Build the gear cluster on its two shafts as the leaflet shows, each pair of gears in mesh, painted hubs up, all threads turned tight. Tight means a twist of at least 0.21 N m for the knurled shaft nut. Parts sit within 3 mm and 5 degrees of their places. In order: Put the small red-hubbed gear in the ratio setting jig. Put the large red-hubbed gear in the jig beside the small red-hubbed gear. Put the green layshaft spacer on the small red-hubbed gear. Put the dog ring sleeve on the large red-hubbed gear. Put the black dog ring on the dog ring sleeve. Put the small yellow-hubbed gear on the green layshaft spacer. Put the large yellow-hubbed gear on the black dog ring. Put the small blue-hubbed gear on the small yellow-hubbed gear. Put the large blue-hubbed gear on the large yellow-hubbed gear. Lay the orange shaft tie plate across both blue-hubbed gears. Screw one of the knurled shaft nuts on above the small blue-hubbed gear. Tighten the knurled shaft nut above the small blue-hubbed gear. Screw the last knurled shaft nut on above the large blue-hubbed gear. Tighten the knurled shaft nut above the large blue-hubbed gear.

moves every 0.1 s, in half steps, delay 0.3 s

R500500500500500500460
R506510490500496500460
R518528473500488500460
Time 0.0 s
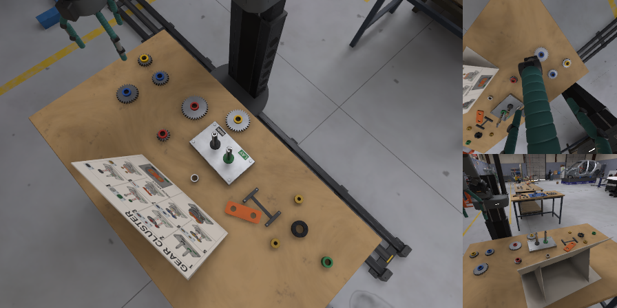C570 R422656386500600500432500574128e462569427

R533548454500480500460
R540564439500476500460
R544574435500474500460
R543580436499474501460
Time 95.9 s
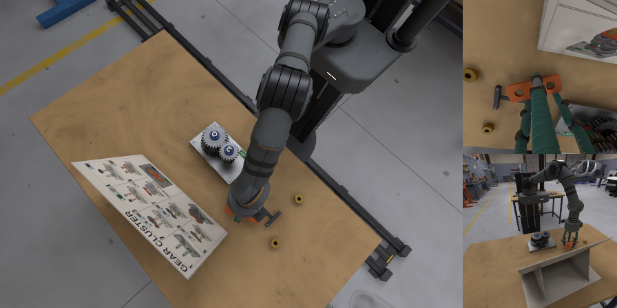C570 R518723283500600499402500481062e530604319

R487408548501512499500
R480424568503518500500
R471452587503522500500
R466480598501526499500
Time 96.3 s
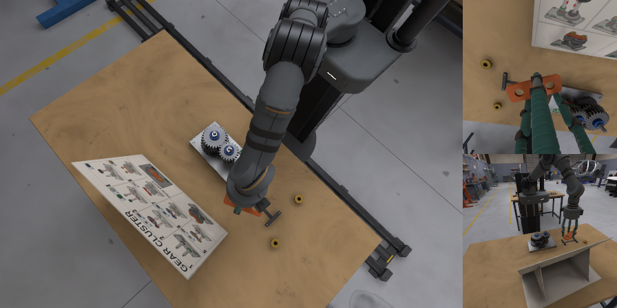C570 R516701289500600499401500486062e530587331

R467496604501528499500
R468498605501528499500
R468498603503528500500
R469500598503526500500
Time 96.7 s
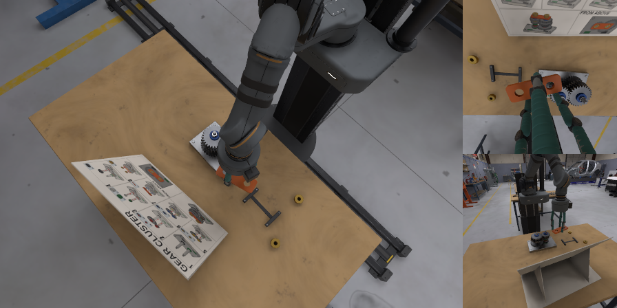C570 R509695309500600499400500505062e526577346

R473502585503522500500
R479504569501520499500
R486510546500514500500
R492512525
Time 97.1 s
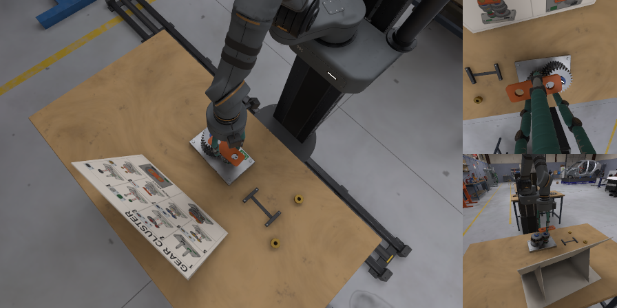C570 R502695331500600500403500524062e521573359

R498508509501502501500
hold
hold
hold
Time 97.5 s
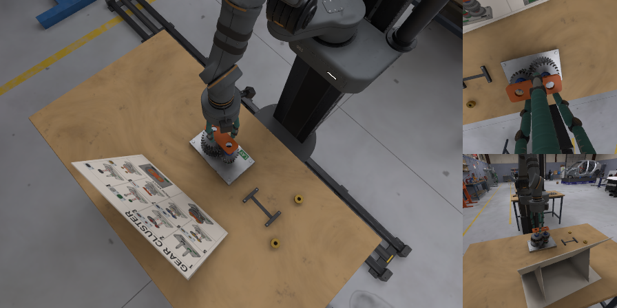C570 R500697337500600499405500531062e519573363

hold
R501510499
R504522496500498500500
R503524497
R501520499
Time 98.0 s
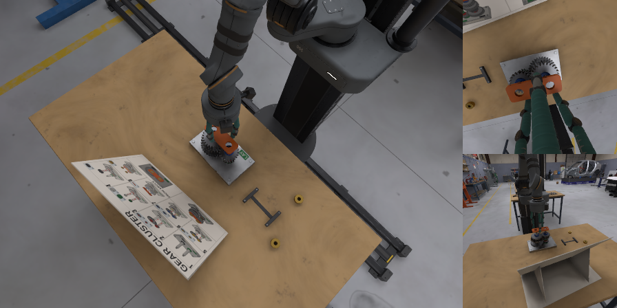C570 R500697337500600500405500531062e519573362

R500520500
R500518500
R500516500
R500514500
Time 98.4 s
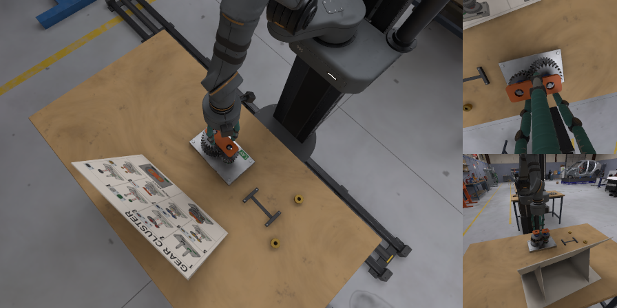C570 R501702337500600500405500530062e517576358

hold
R500502500
hold
hold
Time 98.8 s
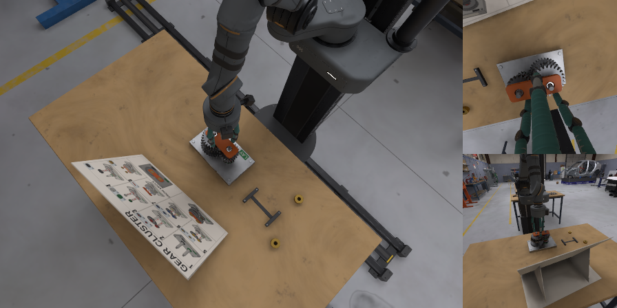C570 R501706337500600500405500530062e515578357

R500500500
hold
hold
hold
R500500500500500500512
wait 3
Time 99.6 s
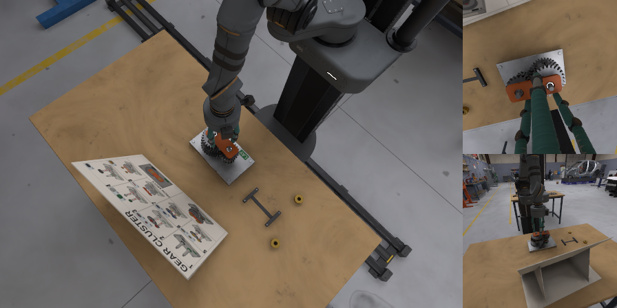C570 R501706337500600500405500530062e515578357

hold
hold
hold
hold
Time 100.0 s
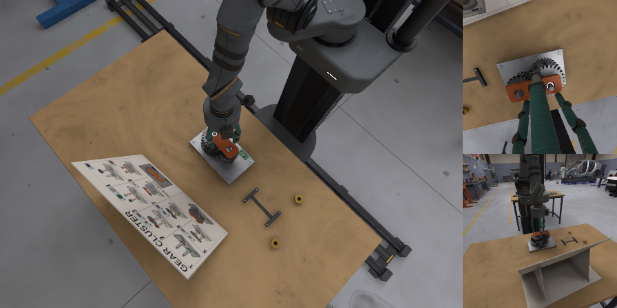C570 R501706337500600500405500530074e515578357

R501476499
R509452492500500500470
R537446477501498499500
R564456458501494499500
R582476444500492500500
R588494439500492500500
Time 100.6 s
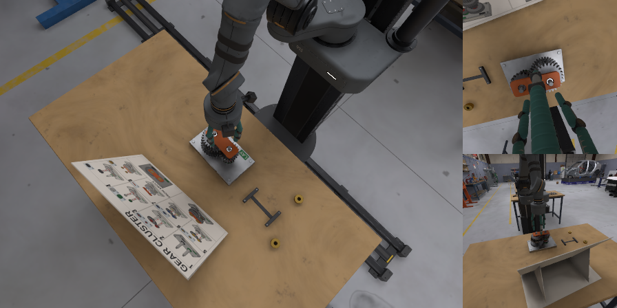C570 R504697335500600500404500529068e521573360

R590502438501492499500
R590504438501492499500
R590506438499492499500
R588510439499492499500
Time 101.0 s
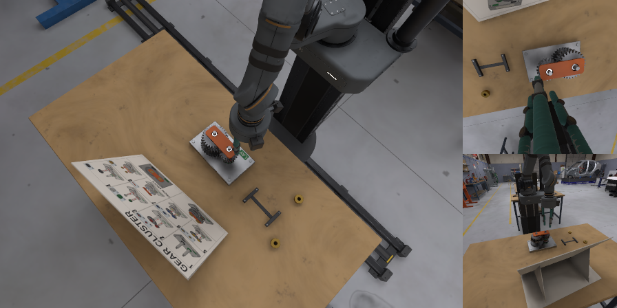C570 R523694322500600500403500524044e534571351

R588516439499492499500
R587522441500492500500
R586532442500494500500
R582542444499494499500
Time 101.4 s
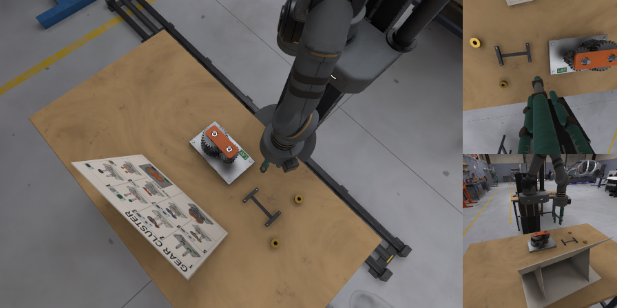C570 R542697308500600500402500518044e546573340

R573554450499494499500
R563564457499494499500
R548566467
R530560478
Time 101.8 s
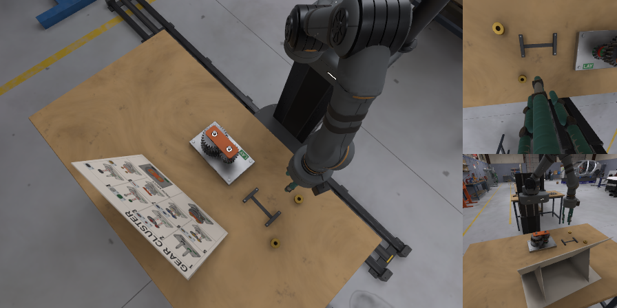C570 R560706296500600501401500513044e559581326

R513546488
R505530494
R503514497
hold
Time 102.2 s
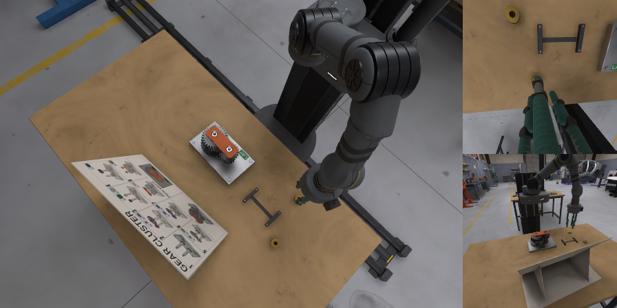C570 R568719291500600501401500512044e565592316

hold
hold
hold
R500518500
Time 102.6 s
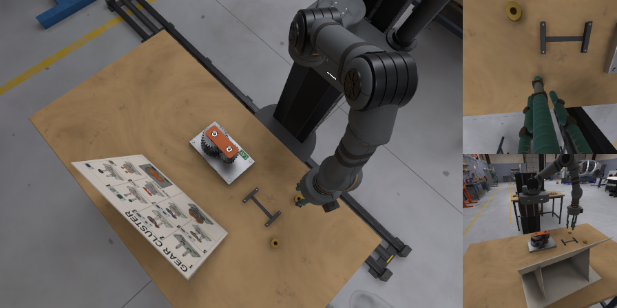C570 R568721290500600500401500512044e565593315

R501536499
R501544499
R501542499
R500534500
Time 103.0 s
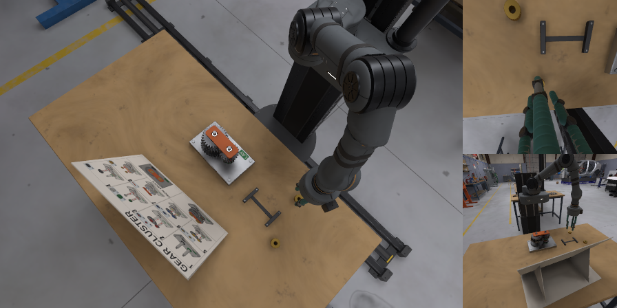C570 R568725290500600500401500512044e565597313

R500524500497500500479
R500514500
R500506500
hold
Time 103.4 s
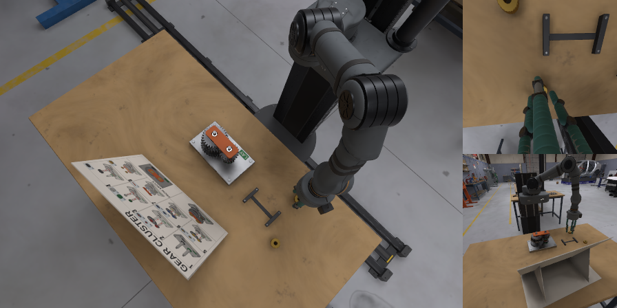C570 R569733290500600500401500512044e566603310

hold
hold
hold
R500500500500500500492
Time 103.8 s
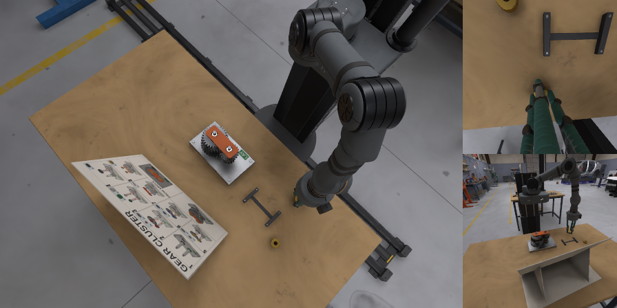C570 R569733290500600499401500512030e566604310

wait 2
R500474500
R499446501
R492422506
R484408509
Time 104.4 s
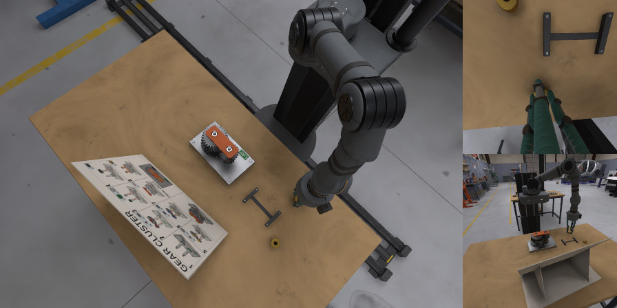C570 R569731290500600499401500512030e566602311

R470406519503498500500
R454414528503496500500
R438428536503496500500
R427440543503494500500
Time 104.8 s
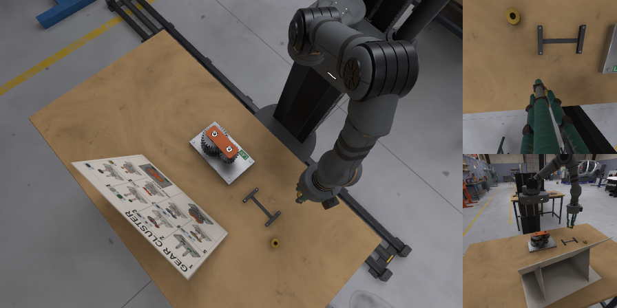C570 R565712292500600499401500511030e562586321

R421454547501492501500
R415464550500492500500
R411474552500494500500
R410482554503492500500
